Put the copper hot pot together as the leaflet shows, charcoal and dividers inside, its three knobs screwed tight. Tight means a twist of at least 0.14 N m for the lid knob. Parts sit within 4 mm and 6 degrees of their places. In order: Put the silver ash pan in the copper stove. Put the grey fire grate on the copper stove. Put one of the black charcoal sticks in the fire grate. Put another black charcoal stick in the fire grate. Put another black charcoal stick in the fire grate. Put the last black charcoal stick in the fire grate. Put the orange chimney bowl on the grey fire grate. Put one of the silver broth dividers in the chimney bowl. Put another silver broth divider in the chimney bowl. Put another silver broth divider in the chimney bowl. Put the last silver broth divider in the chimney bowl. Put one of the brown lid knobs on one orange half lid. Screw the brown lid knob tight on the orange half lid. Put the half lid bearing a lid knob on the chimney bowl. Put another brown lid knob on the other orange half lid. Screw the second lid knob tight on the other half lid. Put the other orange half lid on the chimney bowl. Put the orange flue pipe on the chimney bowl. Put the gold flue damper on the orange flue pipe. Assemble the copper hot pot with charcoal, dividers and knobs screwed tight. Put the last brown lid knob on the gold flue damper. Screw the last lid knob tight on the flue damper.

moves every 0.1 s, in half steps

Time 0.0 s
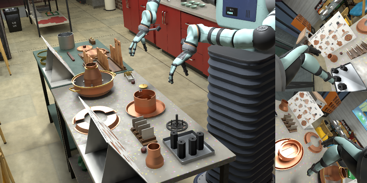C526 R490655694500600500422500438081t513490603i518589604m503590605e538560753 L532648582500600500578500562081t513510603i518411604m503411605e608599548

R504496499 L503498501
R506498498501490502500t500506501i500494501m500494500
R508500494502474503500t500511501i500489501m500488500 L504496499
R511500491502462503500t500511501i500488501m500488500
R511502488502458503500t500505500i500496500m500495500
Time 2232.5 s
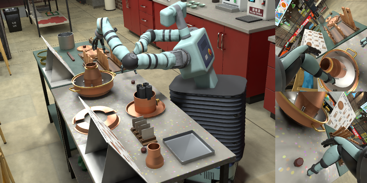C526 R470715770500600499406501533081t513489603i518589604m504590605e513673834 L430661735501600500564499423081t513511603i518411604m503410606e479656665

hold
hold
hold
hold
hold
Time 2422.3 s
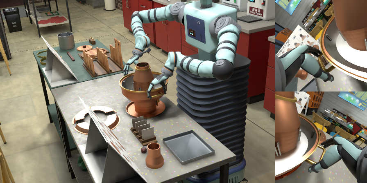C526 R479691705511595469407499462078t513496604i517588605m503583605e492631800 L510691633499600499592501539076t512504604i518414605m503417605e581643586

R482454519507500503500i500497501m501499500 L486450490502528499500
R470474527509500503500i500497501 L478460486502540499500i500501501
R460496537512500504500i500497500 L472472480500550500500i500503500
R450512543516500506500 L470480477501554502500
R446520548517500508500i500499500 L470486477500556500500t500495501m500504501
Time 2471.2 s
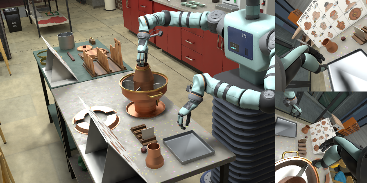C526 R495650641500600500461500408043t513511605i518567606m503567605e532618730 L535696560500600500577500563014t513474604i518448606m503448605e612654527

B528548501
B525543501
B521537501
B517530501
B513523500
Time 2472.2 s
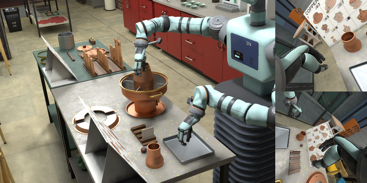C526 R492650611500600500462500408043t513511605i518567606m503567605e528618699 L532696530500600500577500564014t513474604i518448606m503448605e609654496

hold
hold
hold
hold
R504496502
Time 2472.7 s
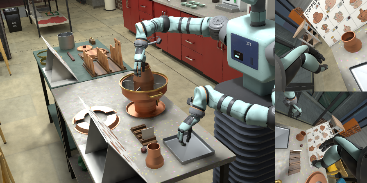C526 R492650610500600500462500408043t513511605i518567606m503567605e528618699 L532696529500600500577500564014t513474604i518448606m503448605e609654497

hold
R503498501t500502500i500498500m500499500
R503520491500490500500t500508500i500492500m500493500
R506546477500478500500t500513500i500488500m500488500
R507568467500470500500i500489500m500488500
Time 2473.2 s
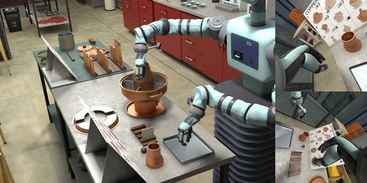C526 R492658607500600500472501404026t513520605i518558606m503559605e527622697 L532696529500600500577500564014t513474604i518448606m503448605e609654497

R506584462500464500500t500506499i500495499m500498500
R508590461498462501500t500500499i500498500m500499500
R509590460498460501500t500501499i500497499m500499499
R509588460499460503500t501511497i500491497m500494498
R509588460499460503500t502521493i499485495m500492497
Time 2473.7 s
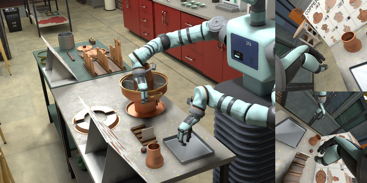C526 R493684596500600500510500401010t513529603i518549603m503553604e525639684 L532696529500600500577500564014t513474604i518448606m503448605e609654497

R509586460500462500500t500497501i500502501m500501501
R509584463500464500500t499494502i500505502m500502501
R507566471499470503500t499490504i501508503m500503502
R506544479499480503500
R505522489499490503500t500498501
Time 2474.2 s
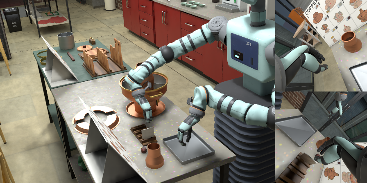C526 R495702588501600500537500407016t513525605i518553606m503554605e526651667 L532696529500600500577500564014t513474604i518448606m503448605e609654497

R503504498i500501500
hold
R501496502500500500500
hold
hold
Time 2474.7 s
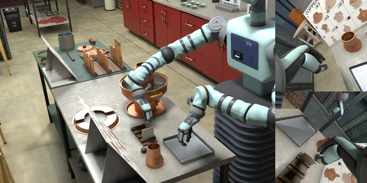C526 R495703587500600500538500407016t513525605i518554605m503554605e527651666 L532696529500600500577500564014t513474604i518448606m503448605e609654497

R501512502
R499530503
R499540503500498500500
R499544503t500502500i500498500m500498500
R501540502501500502500t500506500i500494500m500495500
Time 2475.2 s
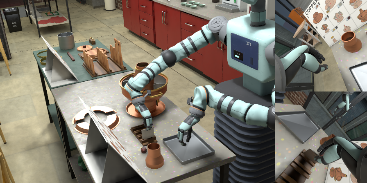C526 R494713588501600500539500408014t513526605i518553606m503553605e529655663 L532696529500600500577500564014t513474604i518448606m503448605e609654497

R503530501m500495500
R503514501t500505500i500494500m500495500
R503502501t500505500i500494500m500495500
Rt500505500i500494500m500495500
Rt500505500m500495500
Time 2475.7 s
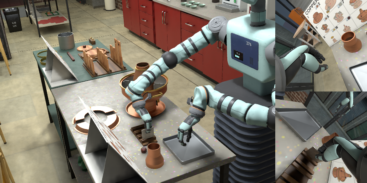C526 R494716588500600500539500408000t513533605i518545606m503545606e530657661 L532696529500600500577500564014t513474604i518448606m503448605e609654497

Rt501510496i499493497m500498498
Rt502521490i498486493m501495496
Rt504531482i498480488m501491494
Rt504529483
Rt505529484i501478489m500490495
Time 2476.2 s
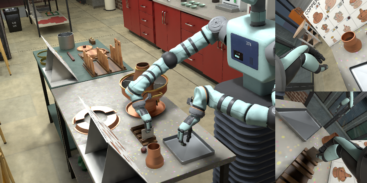C526 R494717588500600500539500408000t513535604i517544605m504545605e530657661 L532696529500600500577500564014t513474604i518448606m503448605e609654497

hold
R502496503t504528484
R501496504
hold
hold
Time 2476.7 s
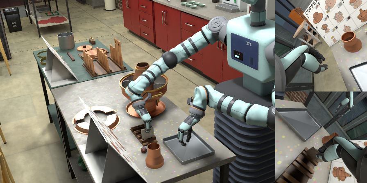C526 R494716588500600500539500408000t513535604i517544606m503545605e530657662 L532696529500600500577500564014t513474604i518448606m503448605e609654497

R501470502
R501444502500502500500
R499432506500510500500
R493426507500520500500
R486418512499534498500e483458540
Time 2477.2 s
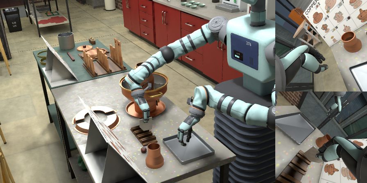C526 R493701589500600500527501404000t513535604i517544606m503545605e527651668 L532696529500600500577500564014t513474604i518448606m503448605e609654497

R484410516499546498500
R482404517499552498500
R481404518501552497500
R481402518499552498500
R481402518499552498500
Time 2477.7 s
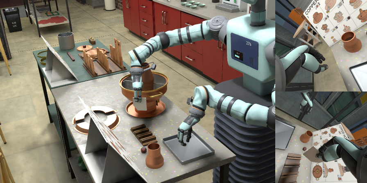C526 R487677593500600500483500401000t513535604i517544606m503545605e523636681 L532696529500600500577500564014t513474604i518448606m503448605e609654497

R481402518500552500500
R481402518500554500500
R481402518499554498500
R481402518499552498500
R481404515500550500500
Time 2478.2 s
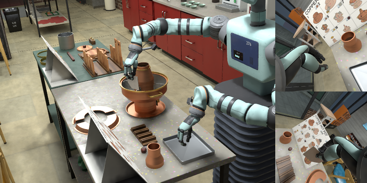C526 R481648599501600499433499426000t513535604i517544606m503545605e522618685 L532696529500600500577500564014t513474604i518448606m503448605e609654497

R483410514500548500500
R487430513500538500500
R494452509500526500500
R498474504
R501490502500504500500
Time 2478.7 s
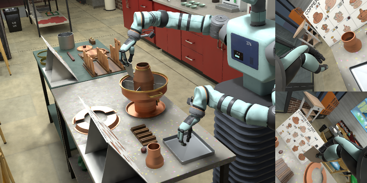C526 R478635601501600498416500445000t513535604i517544606m503545605e523607683 L532696529500600500577500564014t513474604i518448606m503448605e609654497

hold
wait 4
R503498498
hold
hold
hold
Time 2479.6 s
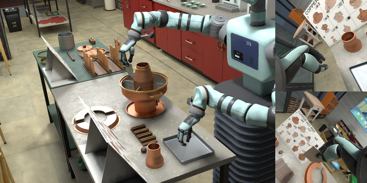C526 R478635601501600498416500446000t513535604i517544606m503545605e523607683 L532696529500600500577500564014t513474604i518448606m503448605e609654497

B499500497
B497499486
B494498472
B490498458
B487497447
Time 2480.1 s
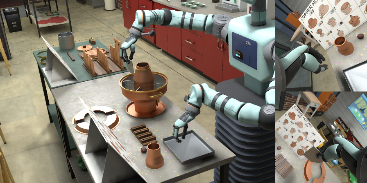C526 R479635614501600499412500453000t513535604i517544606m503545605e531606693 L527696539500600500582500557014t513474604i518448606m503448605e601654500

B485496438
B484496433
B483497430
R502498499 B484497431
B485496436
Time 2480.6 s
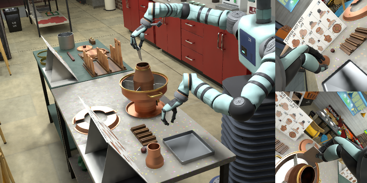C526 R490635654500600498403500474000t513535604i517544606m503545605e561607721 L520696570500600500593500537014t513474604i518448606m503448605e581654516

B486497444
B489498454
B493498467
B496498482
hold
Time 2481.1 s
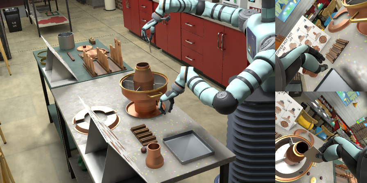C526 R505635682500600498400499492000t513535604i517544606m503545605e583607733 L519696594500600500598500520014t513474604i518448606m503448605e570654529

hold
hold
hold
hold
hold
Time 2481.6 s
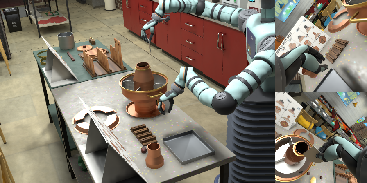C526 R504635682500600498400500492000t513535604i517544606m503545605e583607733 L518696594500600500598500520014t513474604i518448606m503448605e570654529

hold
hold
R501522504500510500500
R501550512500522500500
R499570517500530500500
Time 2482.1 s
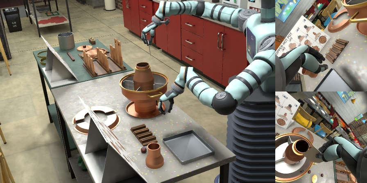C526 R504641683500600498400500500000t513535604i517544606m503545605e583609734 L518696594500600500598500520014t513474604i518448606m503448605e570654529

R499582520501534502500
R497588521501536502500i498478487m501491495
R499586520500534500500
R501576516500530500500
R501566512501524502500i498479488
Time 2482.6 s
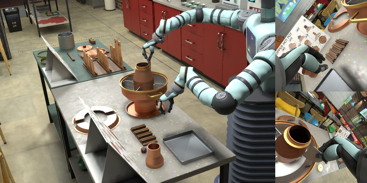C526 R503665689499600498405500532000t513535604i518543605m505545605e581618733 L518696594500600500598500520014t513474604i518448606m503448605e570654529

R500550507501514502500
R502534503500506500500
R503516501
hold
hold
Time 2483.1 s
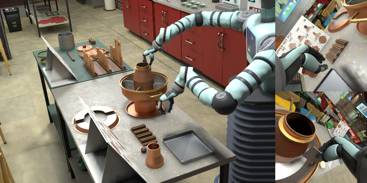C526 R503674690499600499408499538000t512535604i517543605m505545605e581623732 L518696594500600500598500520014t513474604i518448606m503448605e570654529

hold
R503498501502502503500m499489494
R504500499503506508500
R503502498504510509500
R503502498507510510500m500490495
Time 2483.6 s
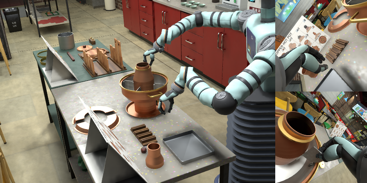C526 R503675690494600501409494542000t512535604i517543605m503545605e580623732 L518696594500600500598500520014t513474604i518448606m503448605e570654529

R503502498507510510500
R503500498507510510500
R502500499504508507500m502491496
R503502501502504503500
R504504499
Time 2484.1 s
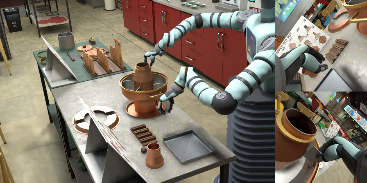C526 R502676690488599506413486548000t512535604i517543605m502545605e579625731 L518696594500600500598500520014t513474604i518448606m503448605e570654529

R502502499
R502502499t505528484m501490494
R502502499
R502502499
R503504501
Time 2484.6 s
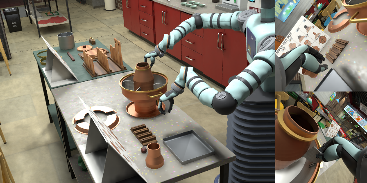C526 R502678690487599507413486548000t512535604i517543605m504545605e579626730 L518696594500600500598500520014t513474604i518448606m503448605e570654529

R503506501
R503508501
R503508501
R502506499
R502504499
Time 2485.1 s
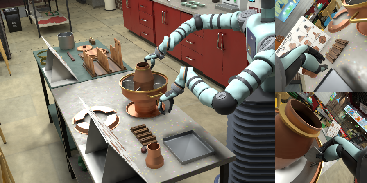C526 R502681690487599507414486548000t512535604i517543605m504545605e579628730 L518696594500600500598500520014t513474604i518448606m503448605e570654529

hold
hold
hold
hold
R504496499503498501500
R504498499
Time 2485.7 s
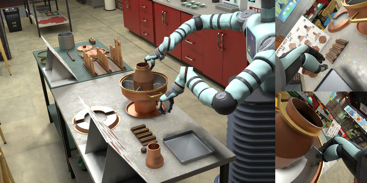C526 R503681690487599507413485547000t512535604i517543605m504545605e579628730 L518696594500600500598500520014t513474604i518448606m503448605e570654529

R502500499
R502500499t506528485i498479489
R503500501
R503500501
R502500499
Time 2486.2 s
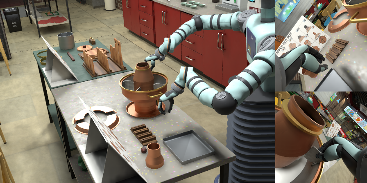C526 R503683690487599508413485547000t513535604i518543605m504545605e579628730 L518696594500600500598500520014t513474604i518448606m503448605e570654529

R502502499
R503504501
R504506499
R503508498
R502508499
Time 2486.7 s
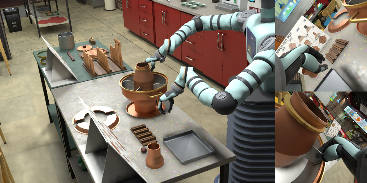C526 R503684690487599508413485547000t513535604i518543605m504545605e579630730 L518696594500600500598500520014t513474604i518448606m503448605e570654529

R503508501
R503506501
R502506499
R502506499
R503506501
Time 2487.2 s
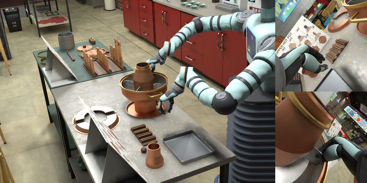C526 R502688690487599508413485547000t513535604i518543605m504545605e579631729 L518696594500600500598500520014t513474604i518448606m503448605e570654529

R503508501
R503508501e497500495
R503506498
R503506498
R503508501
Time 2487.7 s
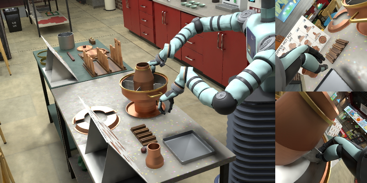C526 R503691690487599508413485547000t513535604i518543605m504545605e579632729 L518696594500600500598500520014t513474604i518448606m503448605e570654529

R503506501
R502506499
R502504499
R503502501
hold
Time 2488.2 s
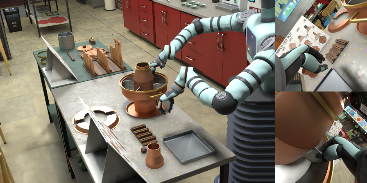C526 R502693690487599508413485547000t513535604i518543606m504545605e579633728 L518696594500600500598500520014t513474604i518448606m503448605e570654529

hold
R503500501t504522490i498484492m500492496 L482510483t500503500i500497500m500497500
Rt501508497i499495498m500497499 L461526463500498500500t500509500i500491500m500491500
Rt500499500i500501500m500501500 L448536451t500511500i500489500m500489500
Rt500499500i500501500m500501500 L439540442500498500500m500492500
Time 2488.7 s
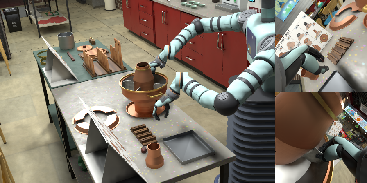C526 R502693690487599508413485547000t513534604i518545606m504546606e579633728 L511701587501600500598499521028t513481604i518440606m503440605e572654527

Rt500498500i500501500m500502500 L437542439499496503500
R503494501t500498500i500502500m500502500 L436542440499496503500
R503472501t500495500i500507500m500506500 L437540441
R505450504t500494500i500507499 L443536444499498503500
R515444519499498498500m500503500 L457528457
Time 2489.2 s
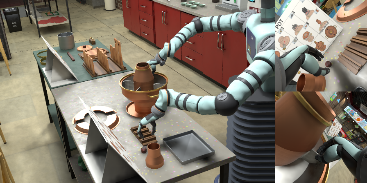C526 R503688691487599508413485547010t512529604i518550606m504552605e580631730 L493714571501600500597499523036t513485604i518436606m503436605e571655528

R523448538498498497500i500502500 L471518471t500497501i500504500m500503500
R532462555497496495500 L487506484t500491501i500509500m500508500
R539476565497496495500 L498500497500498500500t500497500i500503500m500501500
R542498570498496494500e551482548 L503498501500498500500t501486497i500509498m500505499
R543520572498496494500e553488544 L503496501t500496500i500505500m500504500
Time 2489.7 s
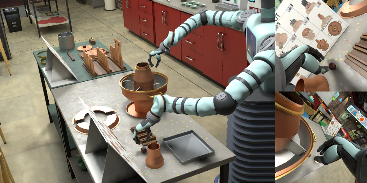C526 R512680706491599505411490544014t512526604i518553606m504553605e591623742 L489717567500600500597500524024t513478604i518443605m503441605e571655529

R543530572496496493500e552492538
R543532572496496493500 Lt499500501m500504501
R543532572498496494500 Lt500491497i500507498m500504499
R545532571498496494500 Lt500499500i500501500m500502500
R545532571497496495500 Li500499500
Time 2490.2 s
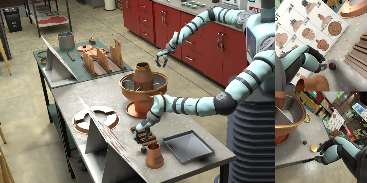C526 R524690726496600502409496541014t512526604i518553606m504553605e607621752 L488717567500600500597500524009t513470603i518451605m503448605e571655529

R541532569497496495500
R534524554498498494500
R523514535499498496500
R511506517
R505500504
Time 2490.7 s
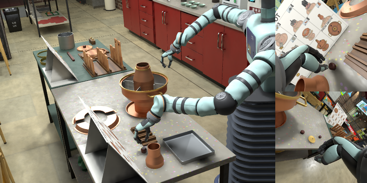C526 R532696738500600500408500538014t512526604i518553606m504553605e615620755 L489717567500600500597500524014t513474605i518448605m503447605e571655529

hold
hold
L502498499t500505500i500495500m500495500
L502500499t500511500i500489500m500489500
hold
L503500501
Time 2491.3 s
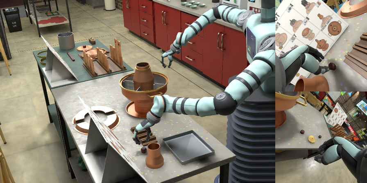C526 R532696738500600500408500538014t512526604i518553606m504553605e616620755 L488717567500600500597500524031t513482605i518439605m503439606e570655530

L502514499501496502500
L502532499501492502500
L503540498e497514521
L502540499500498500500t500495500i500503500m500503500e496512519
L502532499500498500500t500490500i500508500m500509500e496512519
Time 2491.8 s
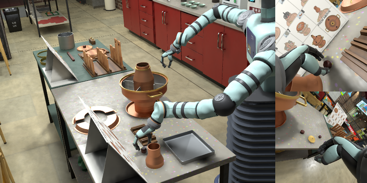C526 R532696738500600500408500538014t512526604i518553606m504553605e615620755 L488726567500600500596500528034t513484605i518437605m503437605e570659533

L502524499t500488500i500512500m500513500
L502512499t500496499i500502499m500502499
Lt501488496i500507498m500502498
Lt502477491i499513495m501504497
Lt503474489i499517494m501508497
